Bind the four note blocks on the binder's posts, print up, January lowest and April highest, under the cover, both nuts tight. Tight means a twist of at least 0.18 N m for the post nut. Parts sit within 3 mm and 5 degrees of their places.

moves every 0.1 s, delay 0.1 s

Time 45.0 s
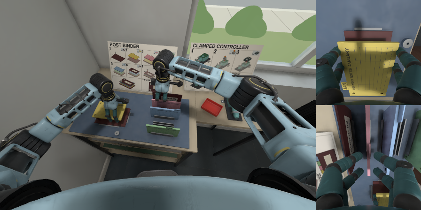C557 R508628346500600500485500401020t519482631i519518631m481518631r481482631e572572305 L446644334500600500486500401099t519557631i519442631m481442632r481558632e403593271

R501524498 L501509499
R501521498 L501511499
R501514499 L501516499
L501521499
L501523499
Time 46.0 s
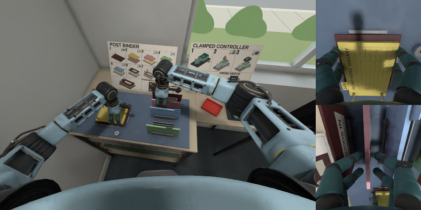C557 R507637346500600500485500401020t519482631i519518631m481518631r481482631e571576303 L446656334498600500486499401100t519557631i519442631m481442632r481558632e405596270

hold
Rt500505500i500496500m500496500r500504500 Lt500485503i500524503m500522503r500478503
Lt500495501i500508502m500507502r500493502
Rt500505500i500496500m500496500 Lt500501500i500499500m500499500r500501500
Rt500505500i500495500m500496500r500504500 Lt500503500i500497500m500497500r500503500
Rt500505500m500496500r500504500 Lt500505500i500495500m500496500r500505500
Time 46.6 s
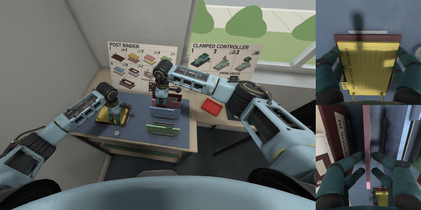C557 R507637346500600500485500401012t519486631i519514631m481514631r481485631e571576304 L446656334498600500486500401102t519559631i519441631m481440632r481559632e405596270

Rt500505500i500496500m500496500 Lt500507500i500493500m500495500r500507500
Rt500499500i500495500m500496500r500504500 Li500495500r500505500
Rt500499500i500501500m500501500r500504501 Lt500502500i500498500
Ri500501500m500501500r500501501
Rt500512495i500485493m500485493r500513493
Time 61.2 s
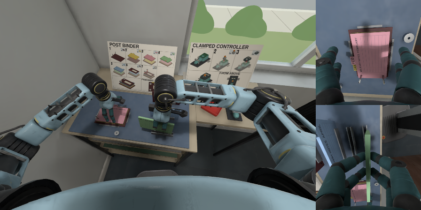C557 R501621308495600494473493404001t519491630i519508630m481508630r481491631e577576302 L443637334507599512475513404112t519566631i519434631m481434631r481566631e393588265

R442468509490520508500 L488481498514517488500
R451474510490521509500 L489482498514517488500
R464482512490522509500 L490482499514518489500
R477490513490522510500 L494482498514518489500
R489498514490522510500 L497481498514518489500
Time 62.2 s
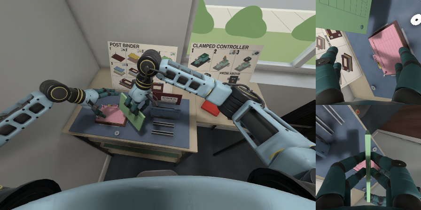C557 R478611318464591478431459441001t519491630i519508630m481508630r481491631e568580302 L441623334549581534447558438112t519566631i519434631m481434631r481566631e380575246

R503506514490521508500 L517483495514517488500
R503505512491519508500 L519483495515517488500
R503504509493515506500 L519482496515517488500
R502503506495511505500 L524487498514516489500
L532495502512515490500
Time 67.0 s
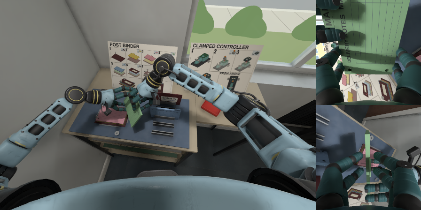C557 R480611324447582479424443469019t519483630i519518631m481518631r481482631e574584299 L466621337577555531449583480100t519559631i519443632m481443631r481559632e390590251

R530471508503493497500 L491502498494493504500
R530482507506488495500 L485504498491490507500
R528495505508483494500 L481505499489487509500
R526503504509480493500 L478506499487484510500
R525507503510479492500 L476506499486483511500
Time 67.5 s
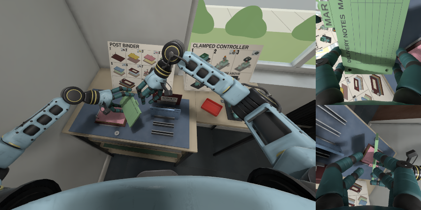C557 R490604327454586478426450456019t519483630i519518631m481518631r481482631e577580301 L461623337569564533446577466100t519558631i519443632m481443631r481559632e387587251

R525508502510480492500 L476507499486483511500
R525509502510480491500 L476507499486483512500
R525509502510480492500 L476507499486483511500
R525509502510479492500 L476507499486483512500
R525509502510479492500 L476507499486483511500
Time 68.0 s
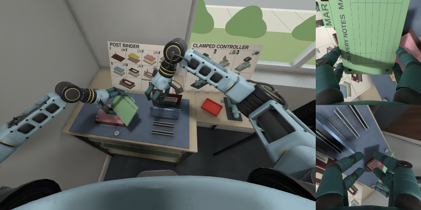C557 R501609329472594480439466428019t519483630i519518631m481518631r481482631e581576301 L449627337548581533447557437100t519558631i519443632m481443631r481559632e385582252

R525509502510480492500 L476506499486483512500
R525509502510480491500 L476507499486483511500
R525509502510480492500 L476507500486483512500
R525509502510480492500 L477507500486483511500
R525509501510480492500 L477507500485484512500
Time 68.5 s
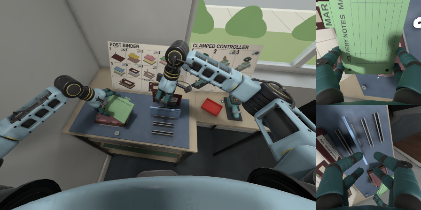C557 R510612330485598487457482412019t519483630i519518631m481518631r481482631e584574301 L440630337530592526456537418100t519558631i519443632m481443631r481559632e386582256

R525509501510480491500 L477507499485484512500
R523514501509481492500 L476507500486484512500
R521524501508482493500 L476507500486483512500
R516530501506487495500 L477510500486483511500
R511531500504492497500 L478516500487484511500
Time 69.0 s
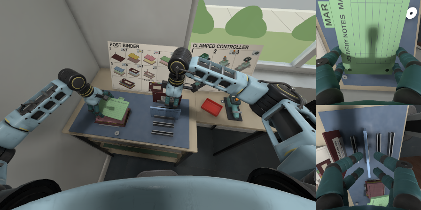C557 R519618331498600497481497402019t519483630i519518631m481518631r481482631e588573300 L429634338510599511472514405100t519558631i519443632m481443631r481559632e389583262

R506525499 L482521500489487509500
L488525499493492506500
R501507498 L494521499
L498514498499498501500
hold
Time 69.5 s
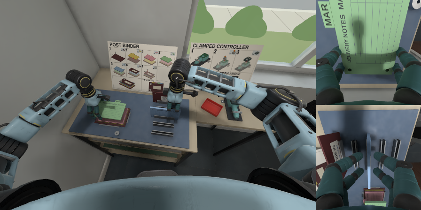C557 R521626331500600500486500401019t519483630i519518631m481518631r481482631e590575298 L423643337500600500485500401100t519558631i519443632m481443631r481559632e393586267

hold
hold
hold
R500506498 L501502500
R500513497 L501505500500500499500
R500521497 L501508499
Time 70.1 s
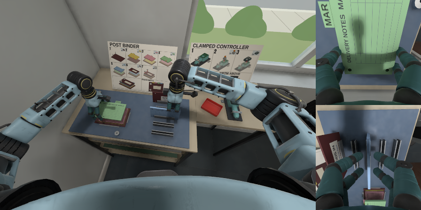C557 R521627331500600500485500401019t519483630i519518631m481518631r481482631e590575298 L423644338500600500486500401100t519558631i519443632m481443631r481559632e393586267

R500524498 L501509499
R501524498 L501512499
R501521499 L501516499
R501514499 L501519499
L501519499
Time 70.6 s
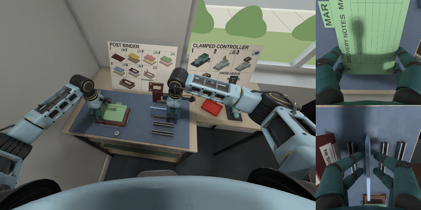C557 R521636331500600499485499401019t519483630i519518631m481518631r481482631e589578296 L423649338501600500486500401100t519558631i519443632m481443631r481559632e394587267

L500514498
hold
R501500498
hold
hold
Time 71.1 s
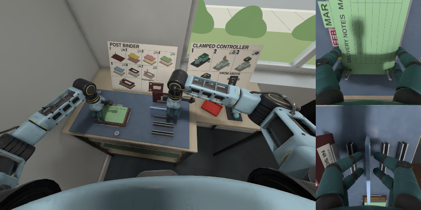C557 R521637331500600500485500401019t519483630i519518631m481518631r481482631e589579296 L423654338501600500486500401100t519558631i519443632m481443631r481559632e395589266

hold
Rt500504500i500496500m500496500r500505500 Lt500490502i500514503m500515503r500486503
Lt500499500i500499500m500499500r500499500
Ri500496500m500496500r500505500 Lt500502500i500498500m500498500r500502500
Rt500504500i500496500m500496500r500505500 Lt500504500i500497500m500497500r500504500
Ri500496500m500496500r500505500 Lt500506500i500494500m500494500r500505500
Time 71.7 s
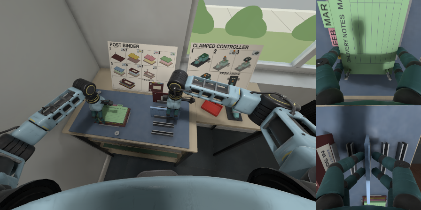C557 R521637331500600500485500401010t519487631i519513631m481513631r481487631e589579296 L423654338501600500486500401106t519561631i519439631m481439631r481561631e395589266

Rt500504500i500496500m500496500r500505500 Lt500506500i500494500m500494500r500505500
Rt500504500i500496500m500496500r500505500 Lt500503500i500496500m500496500
Rt500499500i500499500m500499500r500502499
Rt500509496i500484493m500484493r500516492
Rt500518490i500471482m500471482r500530481
Rt500524485i500464473m500464473r500537472
Ri500465474m500465474
R500494499i500466475r500536473 L501494499e498495503
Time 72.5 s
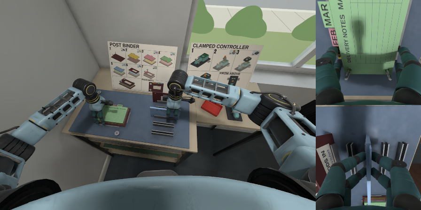C557 R521637331500600500485500401001t519491630i519509630m481509630r481491631e589579296 L423654337501600500486500401112t519566631i519434631m481434631r481566631e395589266

R500485499t500522487 L501484499
R497474500 L502471499502502499500
R492465500499502501500 L504459498504504497500
R479461501497506502500 L508457497507508495500
R463461503495511504500 L511463496509511492500
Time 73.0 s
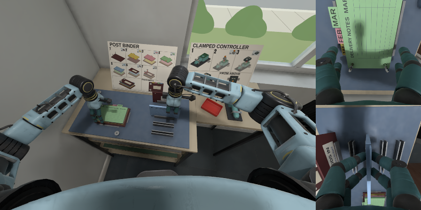C557 R519630331499600499484499401001t519491629i519509630m481509630r481492631e588576298 L424645338503600503484503401112t519566631i519434631m481434631r481566631e391585265

R453467502492516506500 L514472495512514491500
R452473501491519507500 L516479494513516489500
R458480498490521508500 L517481494514517489500
R466486495490521509500 L517482494514517489500
R473490493490522509500 L518481494514517489500
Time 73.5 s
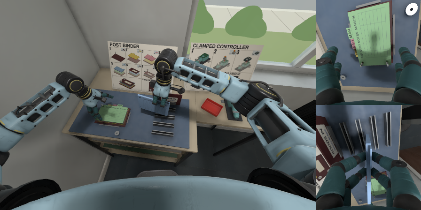C557 R504619332492599490465488407001t519491629i519509630m481509630r481492631e577575303 L429635336515598516468520407112t519566631i519434631m481434631r481566631e387581259

R478493492490522509500 L518481494515517488500
R480495492490522509500 L518482494515517488500
R480496491490521509500 L517482495515517488500
R480496491490521509500 L517482495514517488500
R480496491489522509500 L517483495514517489500
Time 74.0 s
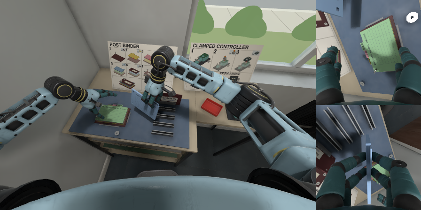C557 R492616329474595481440469426001t519491629i519509630m481509630r481492631e572579302 L437627335537588530452546425112t519566631i519434631m481434631r481566631e381575250

R480496491489522509500 L517483495514517489500
R480496491489522509500 L517483495514517488500
R480496491490521509500 L517482495515517488500
R481496491490520509500 L517482496515516488500
R483496492492518508500 L517482496515516489500
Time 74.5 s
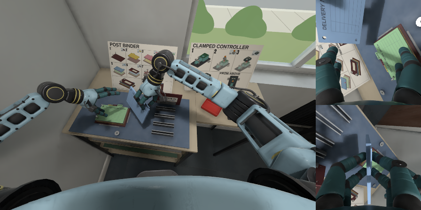C557 R484615326459588478427454450001t519492629i519509630m481509630r481492631e572583300 L443621333556576534446564446112t519566631i519434631m481434631r481566631e379573246

R487497493493515506500 L517483496515516489500
R491497495495510505500 L523488498514516489500
R496498497497506503500 L531496502512515490500
L535504506509512492500
L533510508506507495500
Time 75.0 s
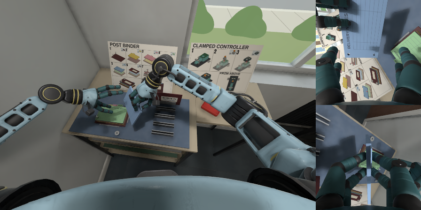C557 R478613324448583478423444469001t519492629i519509630m481509630r481492631e572586299 L452615333573559533448580472112t519566631i519434631m481434631r481566631e381577245

L525510506
L515506503
hold
hold
L502500499
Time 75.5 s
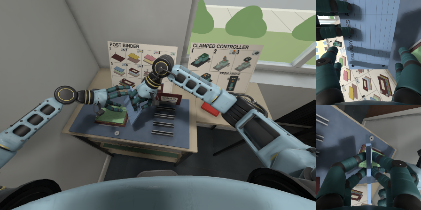C557 R478613324447582479423443470001t519492629i519509630m481509630r481492631e572586298 L460618335578554531450584480112t519566631i519434631m481434631r481566631e385585248

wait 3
Rt500521488i500465474
hold
hold
R502500499 L506503501
L511506503500500499500
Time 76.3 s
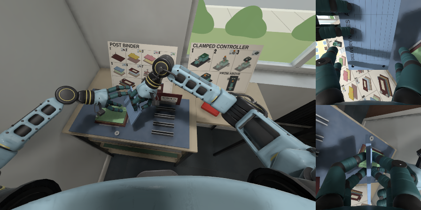C557 R478613324448582479423443470001t519491629i519509630m481509630r481492631e572586298 L461618336578554531450584479112t519566631i519434631m481434631r481566631e386585249

L515509504
L516509504500500498500
L512507503
L507503501
L503500500500499500500
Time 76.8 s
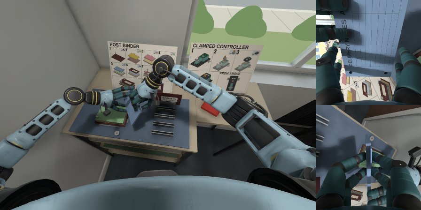C557 R478614324448582479423443470001t519491629i519509630m481509630r481492631e572586298 L466622337579553531451585479112t519566631i519434631m481434631r481566631e389589251

hold
hold
hold
Lt500495500i500505500m500505500r500495500
hold
Lt500496500m500505500
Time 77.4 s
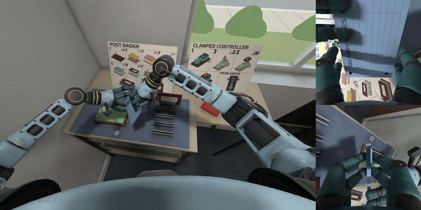C557 R478614324448582479423443470001t519491629i519509630m481509630r481492631e572586298 L466621337579553531452585479111t519563631i519436632m481436631r481564632e389589251

Lt500496500i500504500m500505500r500497500
Lt500501500i500504500m500505500r500496500
Lm500505500
Lt500499500i500501500m500501500r500499500
Lt500490502i500511503m500512503r500489503
Lt500483503i500522503m500524503r500477504
Lt500479502i500531502m500532502r500469503
hold
hold
Lt500481503
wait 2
Rt500511495i500480489m500480489r500520489
Rt500501500i500501500m500499500r500499500
Rt500498500i500502500m500502500r500498500
Rt500496500i500504500m500504500r500496500
Rt500493500i500506500m500506500r500493500
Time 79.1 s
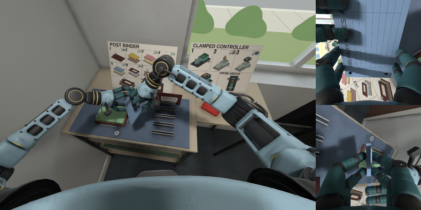C557 R479614324447582479423443470006t519489630i519511631m481511631r481489631e572586298 L466622337579553531451585479100t519558631i519443632m481443631r481558632e389589251

Rt500492501i500507500m500507500r500492500
Rt500496501i500505500m500505500r500495500
hold
R503495499
R508488501
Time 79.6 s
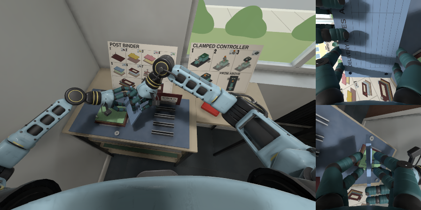C557 R479613324447582479423443470019t519482631i519518631m481518631r481482631e572586298 L466622337579553532451585479100t519558631i519443632m481443631r481558632e389589251

R516478505501499500500 L499500498499499501500
R525469510502497499500t500499500e509488505 L496501498497497503500
R531471515503493497500 L492502498494493505500
R532482518506488495500 L487503499491490507500
R530495520508483494500 L482505499489487509500
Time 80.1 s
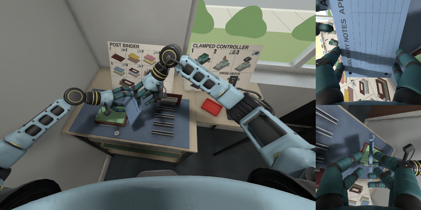C557 R487604328451584478424446463020t519482631i519518631m481518631r481482631e575582300 L463623337575558533449581472100t519558631i519443632m481443631r481558632e387587251

R529503520509481493500 L479506499487485511500
R528507520509480492500 L478507499486484511500
R528508520510480492500 L478506499486484512500
R528509521510480492500 L478506498485484512500
R528508521511480492500 L478506499486483512500
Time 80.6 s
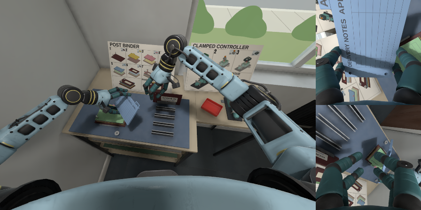C557 R499607337465591478433459438020t519482631i519518631m481518631r481482631e576576302 L454626337557574535447566447100t519558631i519443632m481443631r481558632e385582252

R528509520511480491500 L478507499486483512500
R527508520511480491500 L478506499486483512500
R527509520510479491500 L478507499486483512500
R528509520510479492500 L478507499485483511500
R528509520510480492500 L478507500485484512500
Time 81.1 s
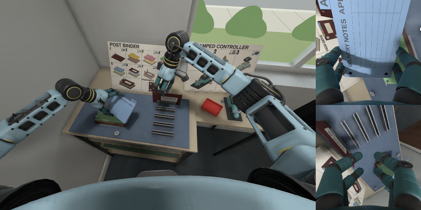C557 R508611345480596483448475418020t519482631i519518631m481518631r481482631e576573304 L446629337539587530452547426100t519558631i519443632m481443631r481558632e385581254

R528509520510480492500 L478507499485484512500
R528509520510480492500 L479506499486484512500
R528509520511480492500 L479506499486483512500
R526514518510481492500 L478507500486483512500
R523523516509483493500 L478507500486484512500
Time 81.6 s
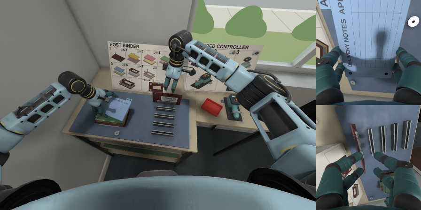C557 R520615354495600494474493404020t519482631i519518631m481518631r481482631e578569304 L435633337517597517467521408100t519558631i519443632m481443631r481558632e388582261

R518530512507487495500 L479511500486484511500
R512531507505492497500 L479516499487485511500
R506525502 L484521499489487509500
L489525499492492506500
R501506499 L494521499496495504500
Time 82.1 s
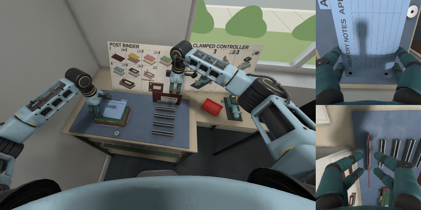C557 R525626357500600500486500401020t519482631i519518631m481518631r481482631e579572303 L427640337502600501484501401100t519558631i519443632m481443631r481558632e392584267

L498514499
hold
hold
hold
hold
R500506498 L501501499501500500500
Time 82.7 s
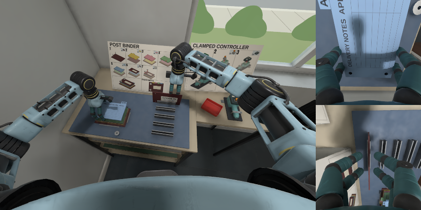C557 R525626358500600500486500401020t519482631i519518631m481518631r481482631e579572303 L426644337500600500486500401100t519558631i519443632m481443631r481558632e394585267

R500514497 L500503499502500499500
R500521497 L500506499
R500525498 L500507499
R501524498 L500509499
R501522499 L501511499
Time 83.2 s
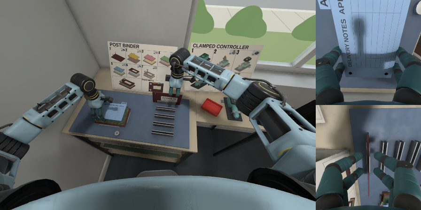C557 R525634357500600500485500401020t519482631i519518631m481518631r481482631e578575302 L426646337501600501486501401100t519558631i519443632m481443631r481558632e394586267

R501515499 L501514499
R501507499 L501515499
R501502498 L501511498
Lt500480503r500472503
hold
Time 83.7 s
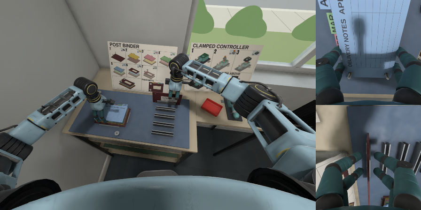C557 R525638357500600500486500401020t519482631i519518631m481518631r481482631e578576302 L426651337501600501486501401100t519558631i519443632m481443631r481558632e395588266

L500500499
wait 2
Rt500504500i500496500m500496500r500505500 Lt500490502i500515502m500516502r500486502
L501499499t500499500i500499500m500499500r500499500
Rt500504500m500496500 Lt500502500i500498500m500498500r500502500
Rt500505500i500496500m500496500r500505500 Lt500504500i500496500m500496500r500504500
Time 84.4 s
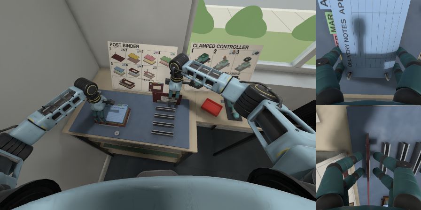C557 R525638357500600500485500401014t519485631i519515631m481515631r481486631e578576302 L426652337501600501486502401103t519559631i519441632m481441631r481560631e395588266

Ri500496500m500496500r500505500 Lt500506500i500495500m500494500r500505500
Rt500505500i500496500m500496500r500505500 Lt500505500i500495500m500494500r500504500
Rt500505500i500496500m500496500r500505500 Lm500496500r500503500
Rt500505500i500496500m500496500r500505500 Lm500499500
Rt500505500i500496500m500496500r500505500
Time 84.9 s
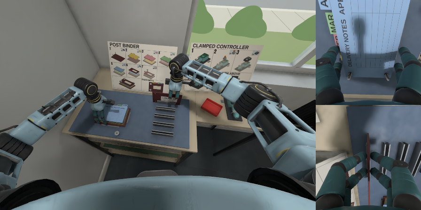C557 R525638357500600500485500401003t519491631i519511631m481511631r481491631e578576302 L426651337501600502486502401112t519566631i519435631m481434631r481565631e395588266

Rt500504498i500494497m500493497r500507497
Rt500513492i500479488m500478488r500521487
Rt500522485i500467477m500467476r500533475
R501494499t500524484i500465474m500464473r500535472 L501494499
R501485499 L501485499e497493503
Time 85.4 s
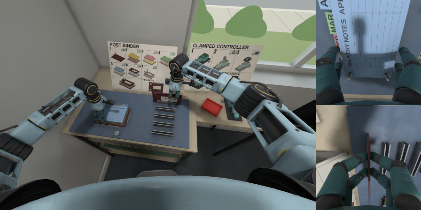C557 R525638357500600500486500401000t519495630i519508630m481508630r481495630e578576302 L426651337501600501486502401112t519566631i519434632m481434631r481566631e395588266

R499474499499501500500t500522486 L502473498502502499500
R496464499499503501500r500534474 L505463497504505497500
R489460498497507503500 L509461496508509494500
R481460496494512505500 L512467495510513492500
R474465492491517507500 L513475495512515490500
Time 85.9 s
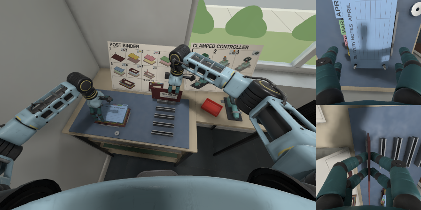C557 R523627357498600498481498402000t519495630i519508630m481508630r481495630e578573303 L428640337504600507481508402112t519566631i519434632m481434631r481566631e391584265

R469473487490520508500 L514480495513516489500
R468481482490521508500 L515482495514517489500
R468487477490521508500 L515482495514517489500
R469492473489521508500 L515482495514517489500
R468494471489521509500 L515482495514517489500
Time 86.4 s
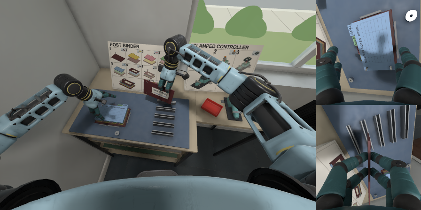C557 R509617350485598486454481413000t519495630i519508630m481508630r481495630e573572305 L434632335524594523460531414112t519566631i519434632m481434631r481566631e384578255

R468495470489521509500 L515483494514517489500
R469496470489521509500 L515483495514517489500
R469496470489521509500e497519493 L515483495514517489500
R469496470490521509500 L516483496514517488500
R469496470490521509500 L516483495514517488500
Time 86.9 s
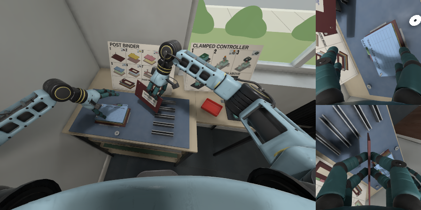C557 R497616340470593480436465431000t519495630i519508630m481508630r481495630e572577303 L440625334542585532449551430112t519566631i519434632m481434631r481566631e381574250

R469496469489521509500 L516483495514517488500
R469496470489521509500 L515482496514516489500
R470496470489520508500 L515483496514516489500
R473496474491518508500 L515483496514516489500
R479496479493514506500 L515483496514517489500
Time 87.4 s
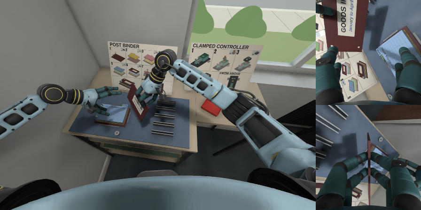C557 R484614328454586478425449458000t519495630i519508630m481508630r481495630e572584300 L446618333562571535445570454112t519566631i519434632m481434631r481566631e379571246

R486497485495510505500 L520488499513516489500
L529496503512514490500
L534505506510511492500
L532510508
L525510506
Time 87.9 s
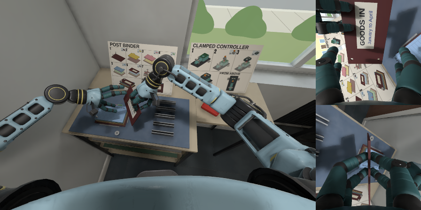C557 R479613324447582479423443470000t519495630i519508630m481508630r481495630e571588297 L457616334577555531449583478112t519566631i519434632m481434631r481566631e383580247

L515506503
hold
hold
hold
hold
